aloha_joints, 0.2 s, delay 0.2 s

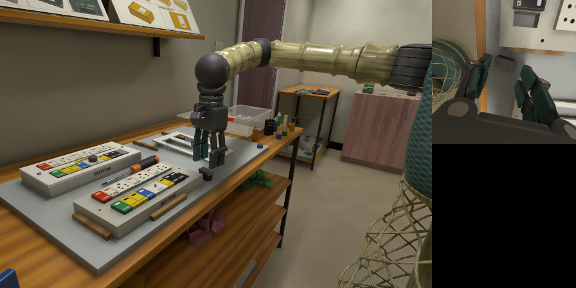R joints 95 56 81 114 90 84 27, 679 -253 861, 0 0 -100, 51 -86 0, 52. Torso joints 573. Base. Camera 841 388 1138, -26 -91 -34, -97 25 5
[1.657, 0.980, 1.406, 1.981, 1.577, 1.466, 0.464, 0.46, 0.573, 0.000, 0.000, 0.000]

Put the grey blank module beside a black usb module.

[1.668, 0.988, 1.395, 1.991, 1.587, 1.468, 0.476, 0.46, 0.569, 0.000, 0.000, 0.000]
